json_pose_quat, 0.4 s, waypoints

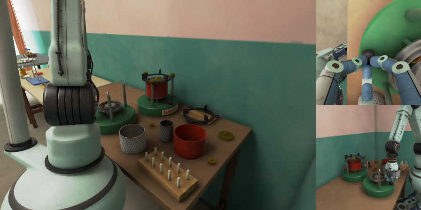R 212 240 103, 0 -1 -100, 80 -60 0, 7, tips 0 -11 147, 9 7 147, -11 4 148. Base. Camera -312 -427 506, 79 43 -43, 47 -88 -2
{"arm": {"position": [0.212, 0.240, 0.103], "rotation": [0.003, 0.896, 0.445, -0.003], "gripper": 0.007, "thumb": [0.000, -0.011, 0.147], "index": [0.009, 0.007, 0.147], "middle": [-0.011, 0.004, 0.148]}, "base": [0.000, 0.000, 0.000]}

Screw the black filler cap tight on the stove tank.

{"arm": {"position": [0.212, 0.239, 0.103], "rotation": [0.001, 0.612, 0.791, -0.002], "gripper": 0.006, "index": [0.010, 0.005, 0.147], "middle": [-0.010, 0.005, 0.147]}}
